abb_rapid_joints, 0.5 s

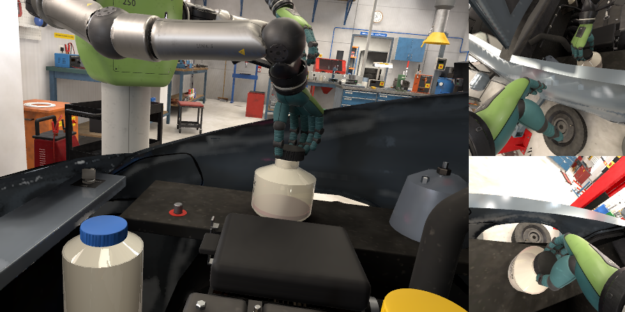R joints 75 -1 -61 35 92 -83 -74, 640 51 969, 0 -2 -100, -25 97 -2, 51, tips 14 14 124, 21 79 125, 4 82 125, -13 76 121, -28 76 109. L joints 78 73 -54 136 73 -92 59, 423 267 1148, 0 0 -100, -100 0 0, 96, tips 15 12 123, 21 -106 124, 4 -106 125, -13 -107 122, -28 -104 102. Camera 1092 -486 1128, -72 64 -26, 64 76 9
T_ROB_R: MoveAbsJ [74.8,-1.4,-61.0,34.9,91.7,-83.0,-73.9], vmax, fine, tool0;
T_ROB_R: g_MoveTo 50.9;
T_ROB_R: Set_thumb [14.3,14.4,124.3];
T_ROB_R: Set_index [21.2,79.0,125.4];
T_ROB_R: Set_middle [3.8,81.6,125.5];
T_ROB_R: Set_ring [-12.7,75.6,121.3];
T_ROB_R: Set_little [-27.7,76.0,109.5];
T_ROB_L: MoveAbsJ [78.5,72.5,-54.3,135.8,72.8,-91.5,58.7], vmax, fine, tool0;
T_ROB_L: g_MoveTo 96.0;
T_ROB_L: Set_thumb [15.0,12.0,123.1];
T_ROB_L: Set_index [21.1,-105.7,124.2];
T_ROB_L: Set_middle [3.9,-106.2,125.3];
T_ROB_L: Set_ring [-12.6,-106.9,121.5];
T_ROB_L: Set_little [-28.2,-104.4,102.2];

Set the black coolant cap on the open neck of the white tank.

T_ROB_R: MoveAbsJ [73.8,-1.8,-61.0,33.9,91.2,-82.2,-75.1], vmax, fine, tool0;
T_ROB_R: g_MoveTo 35.9;
T_ROB_R: Set_thumb [16.7,53.4,112.3];
T_ROB_R: Set_index [20.3,57.0,120.5];
T_ROB_R: Set_middle [5.2,67.2,122.2];
T_ROB_R: Set_ring [-12.3,70.8,120.4];
T_ROB_R: Set_little [-27.6,76.3,109.5];
